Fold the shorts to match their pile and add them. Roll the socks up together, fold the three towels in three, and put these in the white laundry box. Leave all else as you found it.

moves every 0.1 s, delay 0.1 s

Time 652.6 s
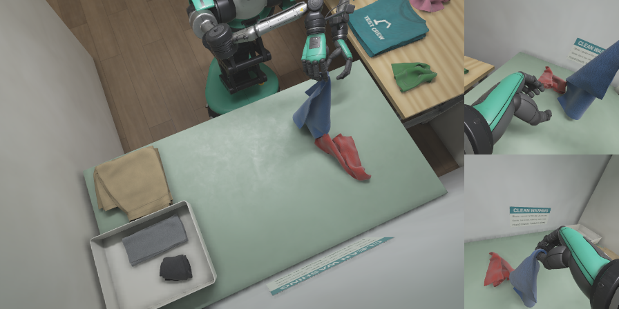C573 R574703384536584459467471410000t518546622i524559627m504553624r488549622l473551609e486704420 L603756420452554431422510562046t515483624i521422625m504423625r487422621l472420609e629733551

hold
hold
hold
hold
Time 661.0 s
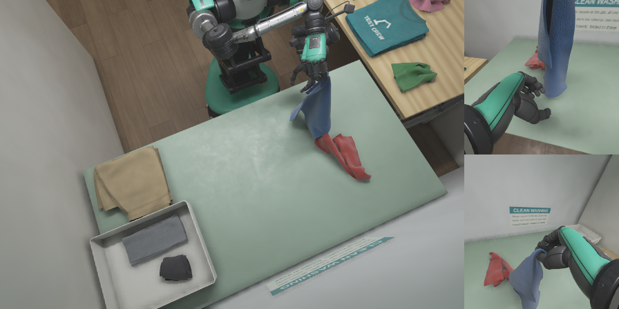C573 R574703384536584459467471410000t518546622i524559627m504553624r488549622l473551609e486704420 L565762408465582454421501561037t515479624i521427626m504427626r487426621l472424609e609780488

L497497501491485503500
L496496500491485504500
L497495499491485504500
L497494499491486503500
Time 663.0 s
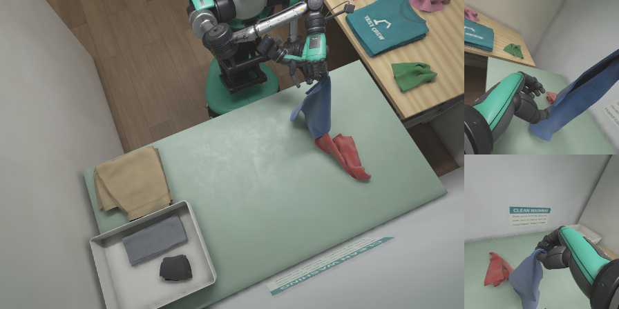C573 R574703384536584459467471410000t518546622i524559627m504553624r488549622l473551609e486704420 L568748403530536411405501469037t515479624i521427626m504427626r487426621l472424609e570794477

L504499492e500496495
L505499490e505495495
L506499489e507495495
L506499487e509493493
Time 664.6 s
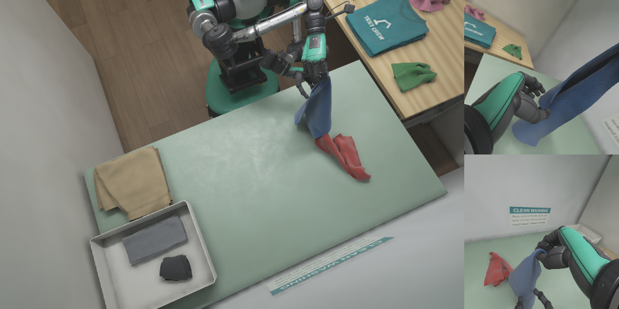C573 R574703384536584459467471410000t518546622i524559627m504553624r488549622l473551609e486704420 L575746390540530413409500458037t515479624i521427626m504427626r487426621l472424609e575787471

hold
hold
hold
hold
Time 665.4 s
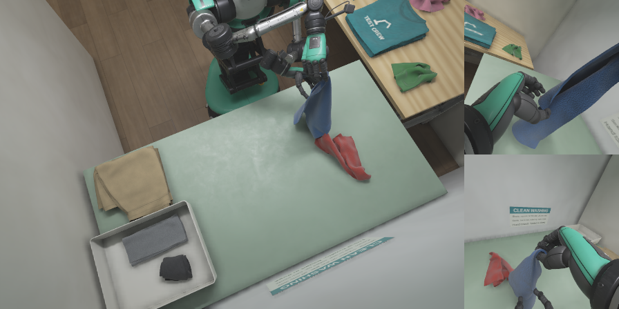C573 R574703384536584459467471410000t518546622i524559627m504553624r488549622l473551609e486704420 L575746390540530413409500458037t515479624i521427626m504427626r487426621l472424609e575787471

hold
L497500504t500504500i500496500m500496500r500496500l500497500
L494500507
L492500509
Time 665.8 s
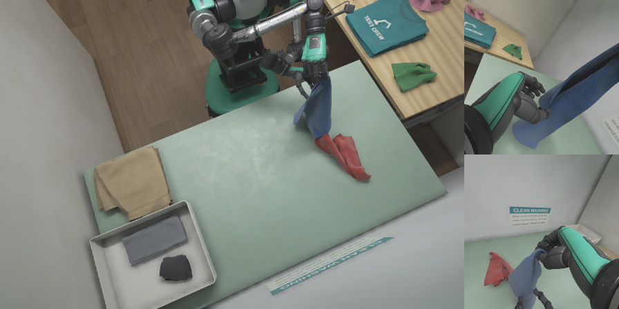C573 R574703384536584459467471410000t518546622i524559627m504553624r488549622l473551609e486704420 L574747391540530413409500458039t514480624i521426626m504426626r487425621l472423609e575787471

L493500509e493505503
L493500509e490507505
L494500508e490507505
L496500505
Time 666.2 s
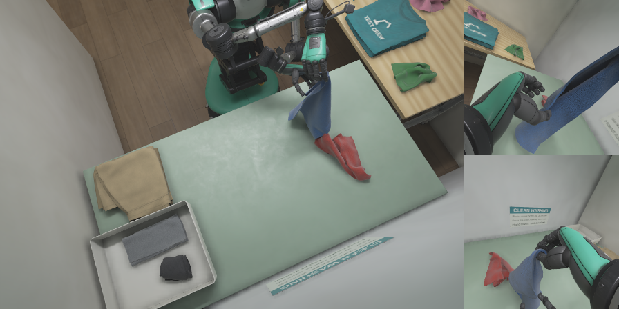C573 R574703384536584459467471410000t518546622i524559627m504553624r488549622l473551609e486704420 L572747394540530413409500458045t514483624i521423626m504423626r487422621l472421609e572789472

hold
hold
hold
hold
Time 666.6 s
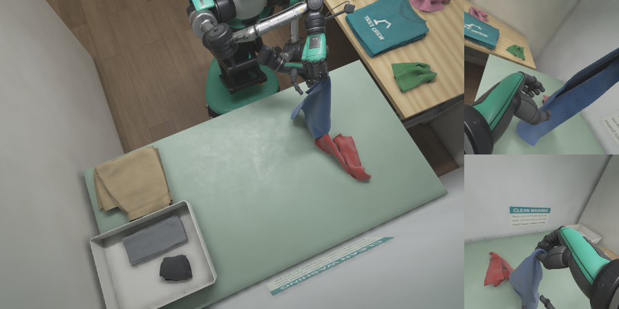C573 R574703384536584459467471410000t518546622i524559627m504553624r488549622l473551609e486704420 L570747396540530413409500458045t514483624i521423626m504423626r487422621l472421609e571790473

hold
hold
hold
hold
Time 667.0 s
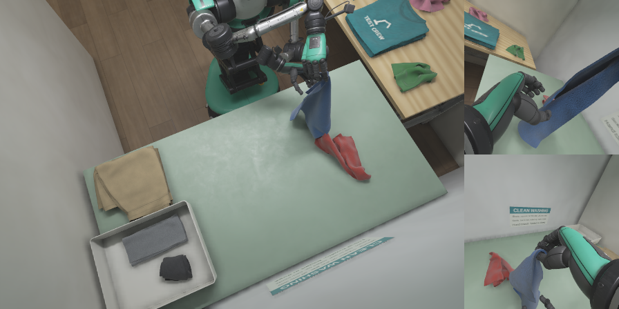C573 R574703384536584459467471410000t518546622i524559627m504553624r488549622l473551609e486704420 L570747396540530413409500458045t514483624i521423626m504423626r487422621l472421609e571790473

hold
hold
hold
hold
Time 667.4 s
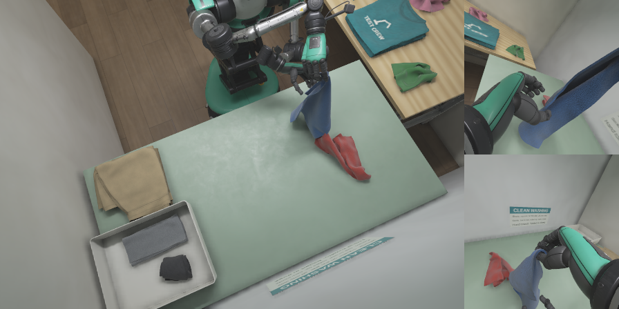C573 R574703384536584459467471410000t518546622i524559627m504553624r488549622l473551609e486704420 L570747396540530413409500458045t514483624i521423626m504423626r487422621l472421609e571790473

hold
hold
hold
hold
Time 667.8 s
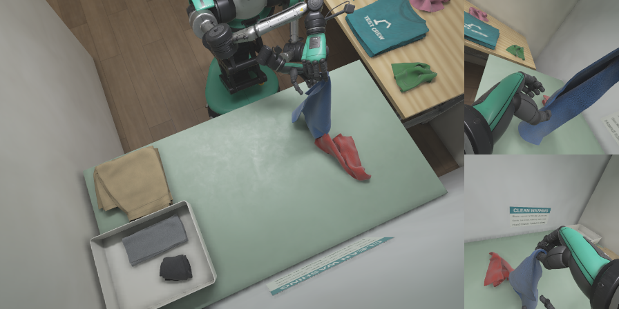C573 R574703384536584459467471410000t518546622i524559627m504553624r488549622l473551609e486704420 L570747396540530413409500458045t514483624i521423626m504423626r487422621l472421609e571790473

hold
hold
hold
hold
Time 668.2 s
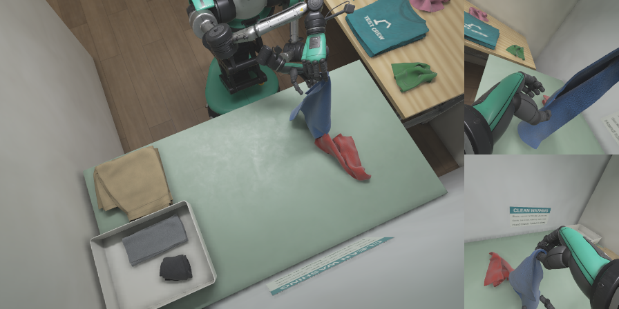C573 R574703384536584459467471410000t518546622i524559627m504553624r488549622l473551609e486704420 L570747396540530413409500458045t514483624i521423626m504423626r487422621l472421609e571790473

hold
hold
hold
hold
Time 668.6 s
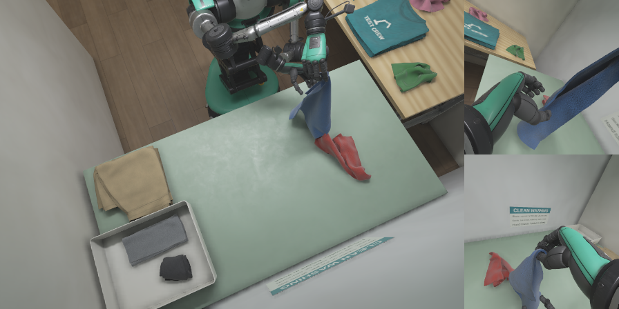C573 R574703384536584459467471410000t518546622i524559627m504553624r488549622l473551609e486704420 L570747396540530413409500458045t514483624i521423626m504423626r487422621l472421609e571790473

hold
hold
hold
hold
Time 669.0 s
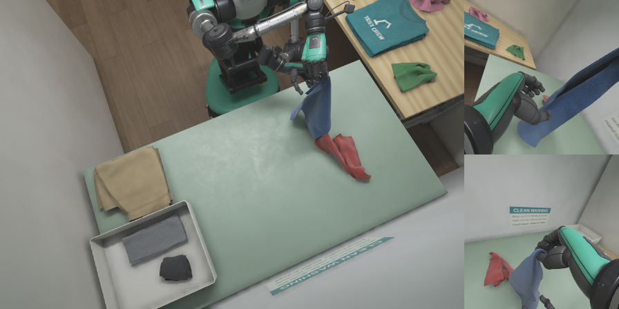C573 R574703384536584459467471410000t518546622i524559627m504553624r488549622l473551609e486704420 L570747396540530413409500458045t514483624i521423626m504423626r487422621l472421609e571790473

hold
hold
hold
hold
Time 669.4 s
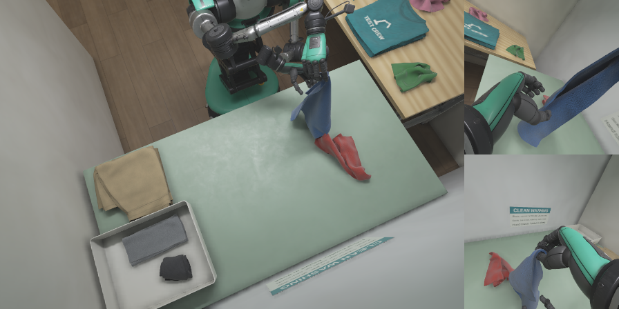C573 R574703384536584459467471410000t518546622i524559627m504553624r488549622l473551609e486704420 L570747396540530413409500458045t514483624i521423626m504423626r487422621l472421609e571790473

hold
hold
hold
hold
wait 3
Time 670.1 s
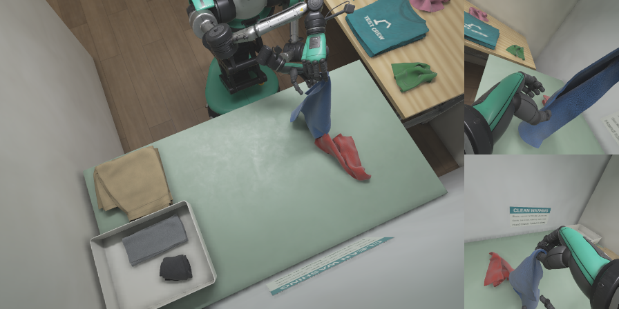C573 R574703384536584459467471410000t518546622i524559627m504553624r488549622l473551609e486704420 L570747396540530413409500458045t514483624i521423626m504423626r487422621l472421609e571790473

hold
hold
hold
hold
L500499499t501496500i500502500m500501500r500502500l500502500
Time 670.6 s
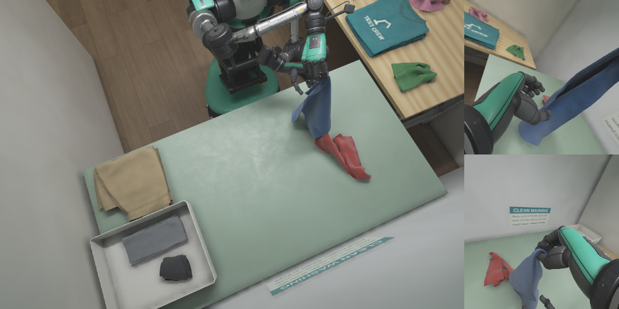C573 R574703384536584459467471410000t518546622i524559627m504553624r488549622l473551609e486704420 L570747396540530413409500458045t514483624i521423626m504423626r487422621l472421609e571790473

L501499497t501491499i500505499m500503499r500505500l500504500
L501499496t500496500i500504500m500505500e504497497
L501499495t501491498i500505499m500503499r500505500l500505500e505496497
L502498496t500501500i500501500m500501500r500501500e504496497
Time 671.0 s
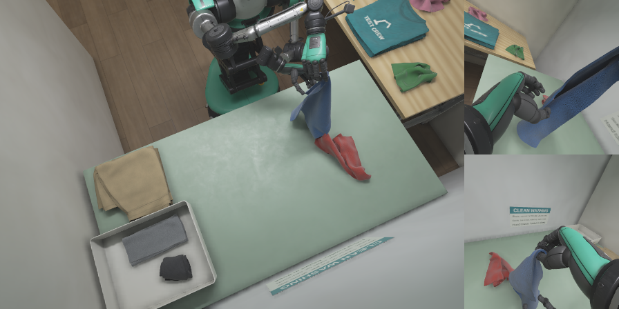C573 R574703384536584459467471410000t518546622i524559627m504553624r488549622l473551609e486704420 L571747395540530413409500458037t515478624i521427625m504425625r487426621l472424609e571789472

L502499496t500498500i500505500m500505500r500504500l500505500e503497498
L501499496m500504500e503498498
L501499496t500498501i500504500m500505500r500504500l500505500e503497498
L501499497t500497500i500503500m500505500r500504500
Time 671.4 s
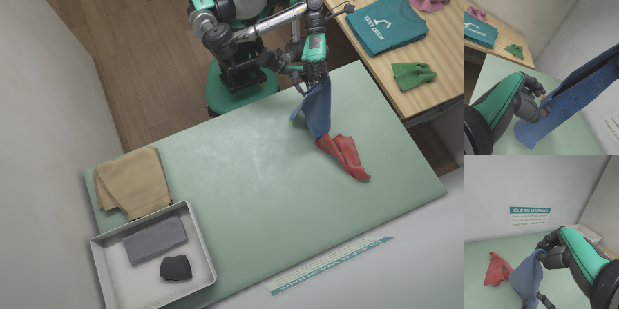C573 R574703384536584459467471410000t518546622i524559627m504553624r488549622l473551609e486704420 L571747393540530413409500458029t515475624i521432625m504430625r487431621l472430609e573788471

L501499498t500497500i500504500r500504500l500504500
Lt500496500i500504500m500505500r500504500
L500499499
L500499499t500497500i500502500m500501500r500504500l501504500
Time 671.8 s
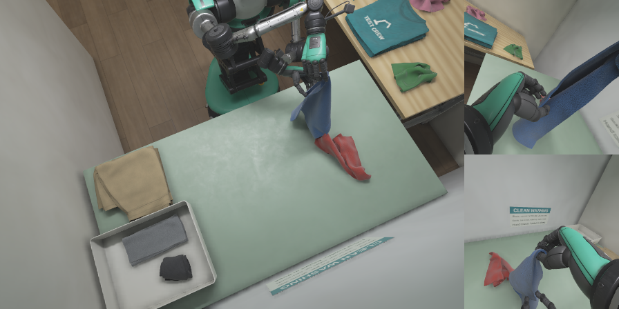C573 R574703384536584459467471410000t518546622i524559627m504553624r488549622l473551609e486704420 L572746392540530413409500458022t515472624i521436625m504435625r487435621l472434609e573787470

Lt501484495i500509497m500504498r500506500l501506500
Lt503472489i499515495m501508497
Lt503470486i499516494m501509497r500504500l500504500
Lt503478489i499514495m500507498
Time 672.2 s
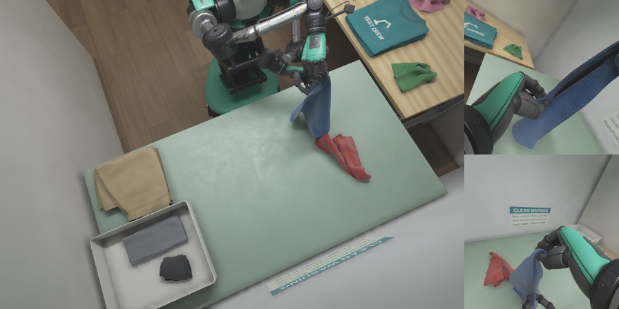C573 R574703384536584459467471410000t518546622i524559627m504553624r488549622l473551609e486704420 L572746391540530413409500458001t516459621i521443624m504441623r487441621l473440609e573787470

Li500515494r500503500l500502500
Lt503479489i500517494m500505498r500503500l500503500
Lt503478489m501505498r500503500
Lt503478489i498518493m501505498r500502500l500502500
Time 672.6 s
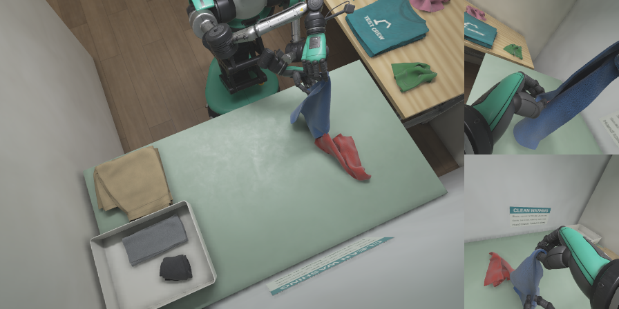C573 R574703384536584459467471410000t518546622i524559627m504553624r488549622l473551609e486704420 L572746391540530413409500458000t516456620i521443624m504445623r487445621l473443609e573787470

Lt503477488m500506498r500502500l500502500
Li499519492
Lm500506498
Lt503476488m501507498r500501500l500501500
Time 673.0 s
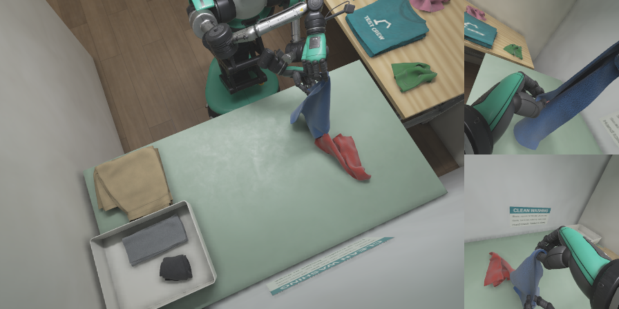C573 R574703384536584459467471410000t518546622i524559627m504553624r488549622l473551609e486704420 L572746391540530413409500458000t516456621i521443625m504445623r487447621l472445609e573787470

Li494518493r500502500l500502500
Li493517493m501507497
Lt503477488i494519492m500508497r500502500l500502500
hold
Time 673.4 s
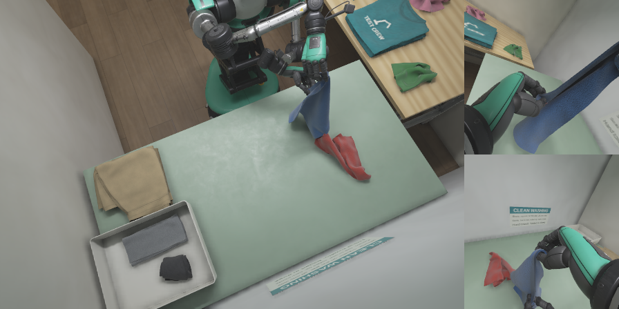C573 R574703384536584459467471410000t518546622i524559627m504553624r488549622l473551609e486704420 L572746391540530413409500458000t515453620i522444625m504446624r487449621l472447609e573787470

Li499520491
Li501521491
hold
Lr500501500
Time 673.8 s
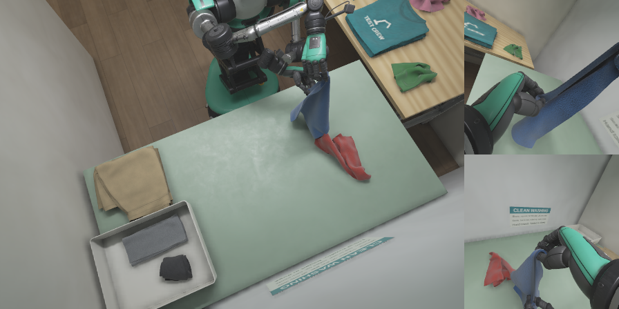C573 R574703384536584459467471410000t518546622i524559627m504553624r488549622l473551609e486704420 L572746391540530413409500458000t514453621i519443626m503446624r487450621l472448609e573787470

Lm502509496l500501500
Lt503476487
hold
hold
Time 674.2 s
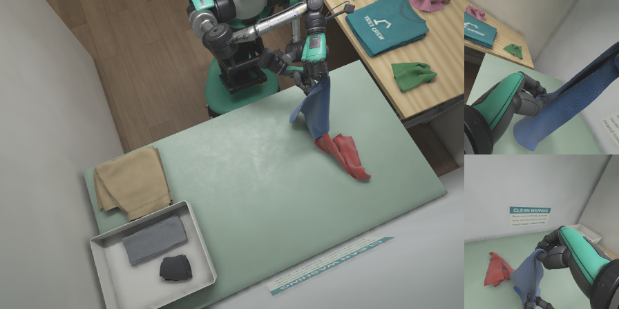C573 R574703384536584459467471410000t518546622i524559627m504553624r488549622l473551609e486704420 L572746391540530413409500458000t516453621i524444626m504446625r487451621l472449609e573787470

hold
Li495521491
hold
Lt503476487
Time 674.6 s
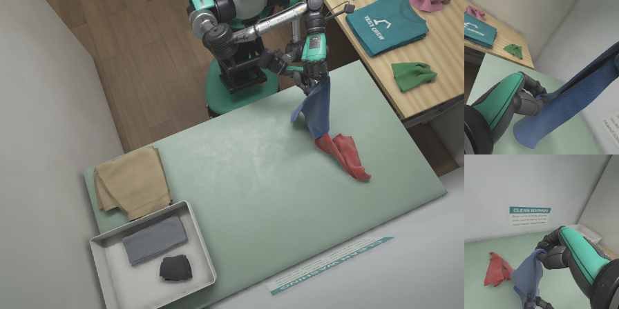C573 R574703384536584459467471410000t518546622i524559627m504553624r488549622l473551609e486704420 L572746391540530413409500458000t516453621i524444626m505446625r487451621l472449609e573787470

hold
Lr500501500
Lm500510495l500501500
hold
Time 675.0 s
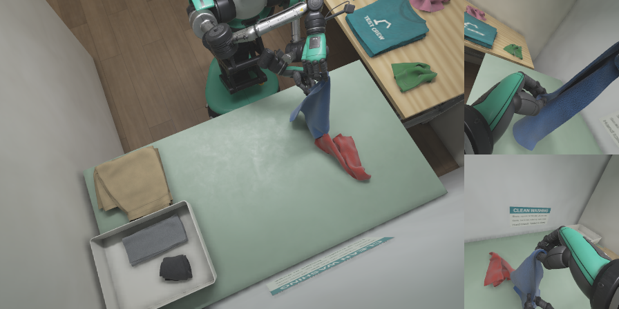C573 R574703384536584459467471410000t518546622i524559627m504553624r488549622l473551609e486704420 L572746391540530413409500458000t516453621i524444626m505446625r487452621l472449609e573787470

Li495522490
hold
hold
hold
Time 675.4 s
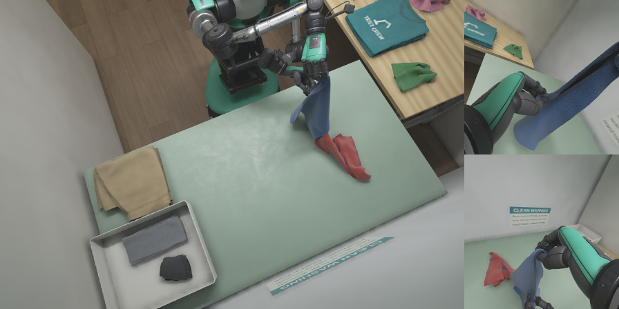C573 R574703384536584459467471410000t518546622i524559627m504553624r488549622l473551609e486704420 L572746391540530413409500458000t516453621i524444626m504446625r487452621l472450609e573787470

hold
hold
R499499500500499500500 L501500500500501499500
R493500497500495501500 L504498499502506499500
R487501493500491502500 L507497497505511500500
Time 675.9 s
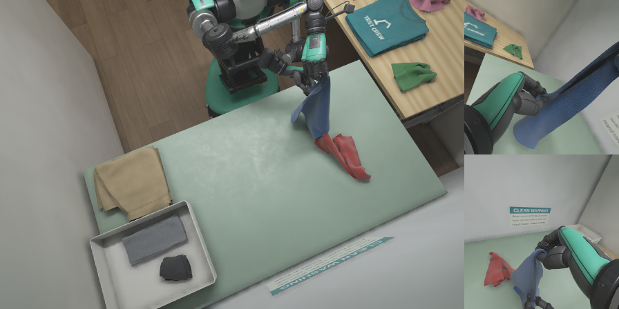C573 R574703384536584459467471410000t518546622i524559627m504553624r488549622l473551609e486704420 L572746391540530413409500458000t516453621i524444626m504446625r487452621l472450609e573787470

R484501490500489503500 L509496496507513500500e515501505
R485501490501488503500 L509496495507513499500
R486501491501488503500 L509494496506514499500
R486501491501488502500 L509494496506514500500
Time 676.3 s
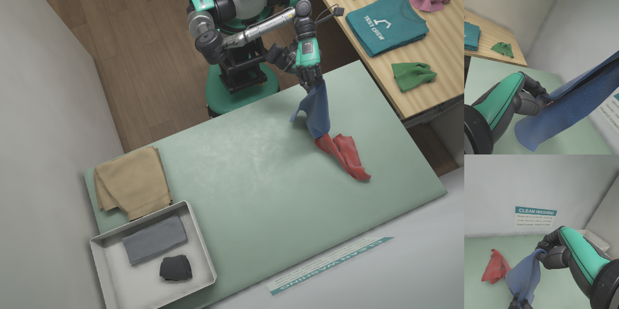C573 R569704380538585465481470407000t518546622i524559627m504552624r488549622l473551609e476706415 L575745389525537411403503474000t516453621i524444626m504446625r487452621l472450609e578788472

R486501491500488502500 L508494496506514500500
R486501491500488502500 L507494496506514499500
R486501492500488503500 L506494496506514499500
R487501492501488503500 L505494495506514499500e512495500
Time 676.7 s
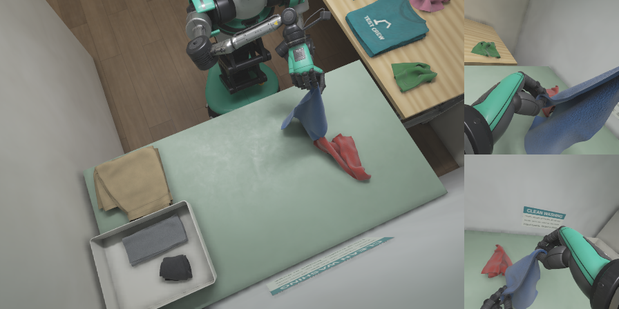C573 R563704376541587472498470405000t518546622i524559627m504552624r488549622l473551609e467710412 L577744387507545411400505495000t516454621i524444626m504446625r487452621l472450609e583788474

R488500492500489502500 L504493495506514498500e519491499
R488501492500491502500 L503492495506514496500e525486499
R488500492499492502500 L503492495506514495500e526484500
R489499493499492502500 L503492495506514494500e521486500
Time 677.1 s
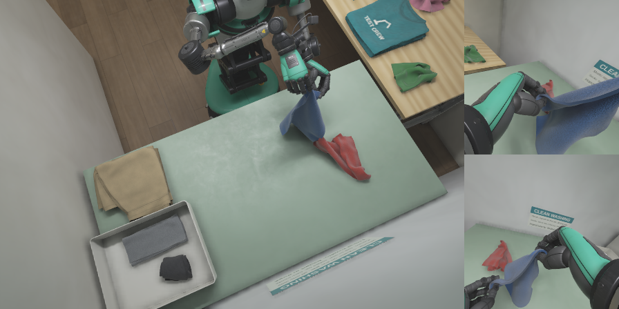C573 R558705373542588478514470406000t518546623i524559627m504552624r488549622l473551609e460714410 L578741385491553415401507515000t516454621i524444626m504446625r487452621l472450609e590784474

R489500493500492502500 L503491495506514494500e515488499
R489501493500492502500 L503490495507514494500e515485498
R489500492499491501500 L502490495507514495500e514484498
R490500493499491501500 L502489495506514495500e511485497
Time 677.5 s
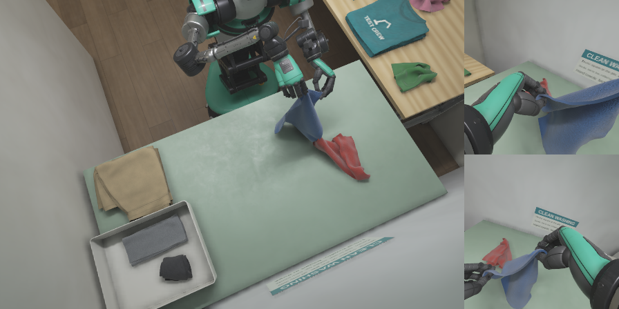C573 R554705370541589482526470408000t519546623i524559627m504552624r488549622l473551609e455716410 L579738383480561424407513535000t516454621i524444626m504447625r487452621l472450609e597779474

R490501493500492502500 L501489495506514495500
R491500493500492502500 L501489495506514494500
R490500493499492502500 L501489495506514495500
R490501494499492501500 L501488495506514495500
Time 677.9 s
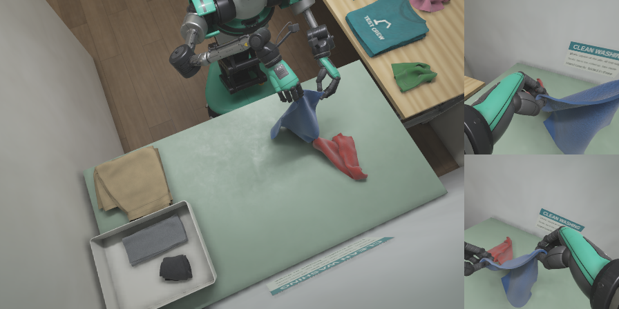C573 R550706367541590486536470412000t519546623i524559627m504552624r488549622l473551609e451718409 L580735382471569433416515552000t516453621i524444626m504447625r487452621l472450609e601773472

R490501494500491502500 L501488495506514495500
R490501493500492502500 L500488495506514494500
R490501494499493502500e493500501 L500488495504513492500
R490501494498494502500 L499488496502513490500
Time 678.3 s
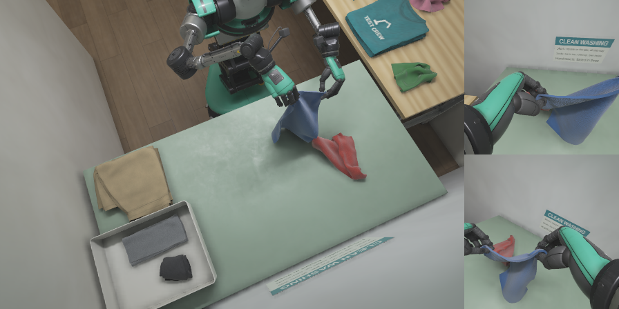C573 R546706364540591491548470418000t519546623i524559627m504551624r488549622l473551609e448720409 L580730380464578448431515571000t517453621i524444626m504447625r487452621l472450609e603766469

R490500494498495502500 L498488496501513490500
R491501495498495502500 L497487496500513490500
R491502495498495502500 L497487495500513490500
R490503494498495502500 L496487495500514490500
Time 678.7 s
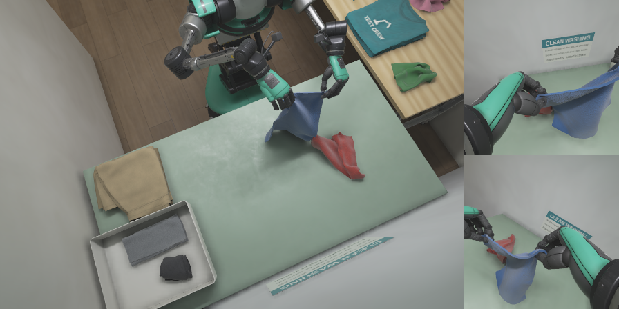C573 R542707362538592491556470423000t519546623i524559627m504551624r488549622l473551609e445721410 L579725378467584457448522583000t517453621i524444626m504447625r487452621l472450609e604759467

R490503494499495502500 L495486495500514490500
R490502495499495502500 L494486495500513489500
R491502495498495503500 L493486495500513489500
R491502495498495503500 L493485495500513490500t503476487
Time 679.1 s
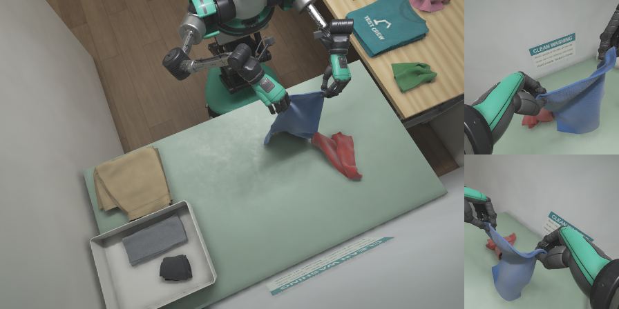C573 R538708359536593492561470427000t519546622i524559627m504551624r488549622l473551609e443722410 L578721376471588463466527590000t517453621i524444626m504447625r487452621l472450609e604752465

R491503495498495502500 L493485495501513490500
R491503495498495502500 L493485495501513490500
R491504495498495502500 L492485495500513490500
R491503496499495502500 L492485495500513490500
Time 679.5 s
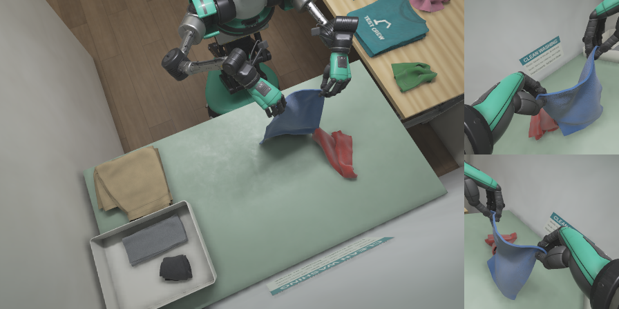C573 R534710357534594492568470433000t519546622i524559627m504551624r488549622l473551609e442723410 L575715374479593469491529595000t517453621i524444626m504447625r487452621l472450609e602744462

R494502497499497501500 L495490497500508494500
hold
hold
hold
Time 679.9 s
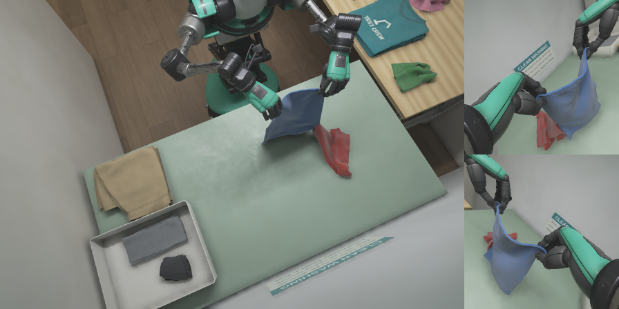C573 R531711355532594492571470437000t519546622i524559627m504551624r488549622l473551609e441724410 L573711373484595472505529595000t517453621i525444626m504447625r487452621l472450609e600738460

hold
R500499501
hold
hold
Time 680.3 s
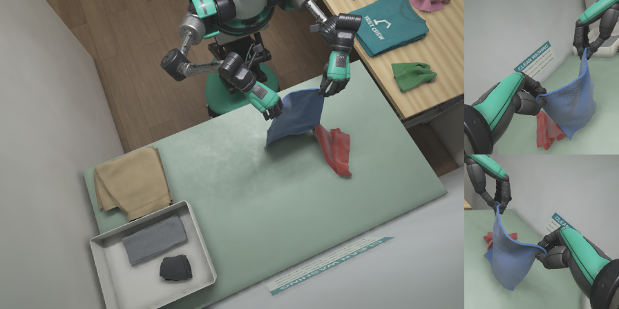C573 R532711355532594492571470437000t519546622i524559627m504551624r488549622l473551609e441724410 L573711373483594472504530595000t517453621i525444626m504447625r487452621l472450609e600738460

hold
hold
hold
hold
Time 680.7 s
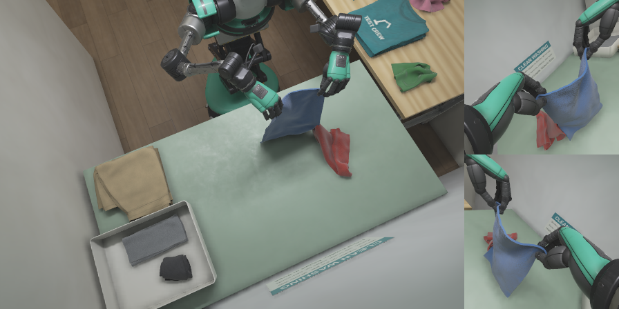C573 R532711355532594492571470437000t519546622i524559627m504551624r488549622l473551609e441724410 L573711373483594472504530595000t517453621i525444626m504447625r487452621l472450609e600739460

hold
hold
hold
hold
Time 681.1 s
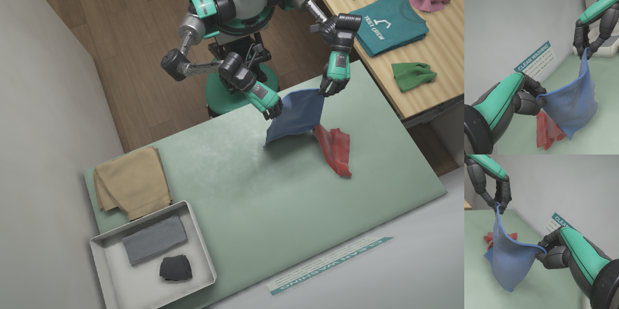C573 R532711355532594492571470437000t519546622i524559627m504551624r488549622l473551609e441724410 L573711373483594472504530595000t517453621i525444626m504447625r487452621l472450609e600739460

hold
hold
hold
hold
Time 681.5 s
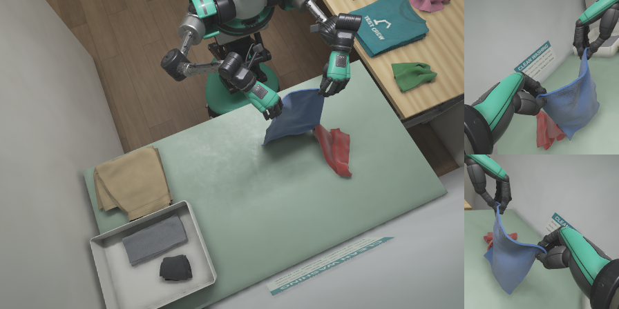C573 R532711355532594492571470437000t519546622i524559627m504551624r488549622l473551609e441724410 L573711373483594472504530595000t517453621i525444626m504447625r487452621l472450609e600739460

hold
hold
hold
hold
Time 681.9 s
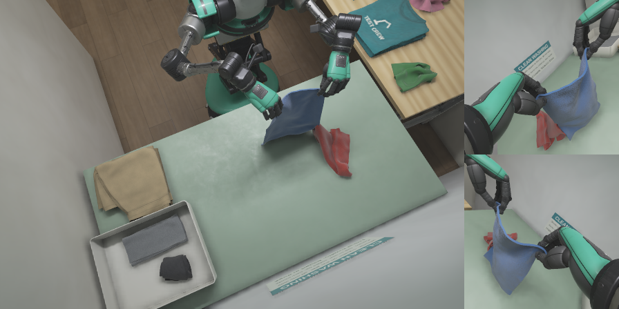C573 R532711355532594492571470437000t519546622i524559627m504551624r488549622l473551609e441724410 L573711373483594472504530595000t517453621i525444626m504447625r487452621l472450609e600739460

hold
hold
hold
hold
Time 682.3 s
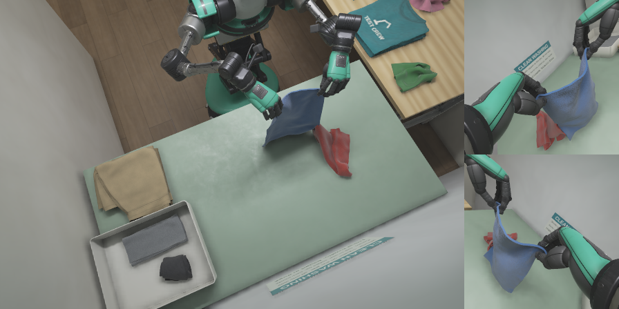C573 R532711355532594492571470437000t519546622i524559627m504551624r488549622l473551609e441724410 L573711373483594472504530595000t517453621i525444626m504447625r487452621l472450609e600739460

hold
hold
hold
hold
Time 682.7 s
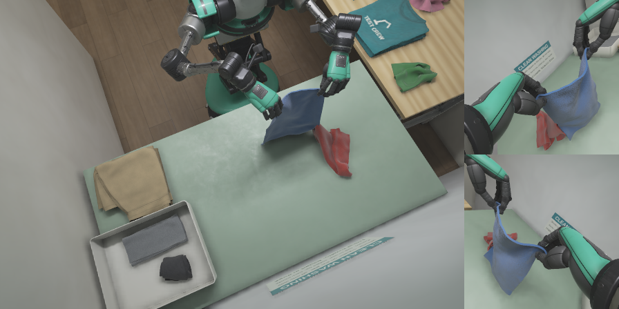C573 R532711355532594492571470437000t519546622i524559627m504551624r488549622l473551609e441724410 L573711373483594472504530595000t517453621i525444626m504447625r487452621l472450609e600739460

hold
hold
hold
hold
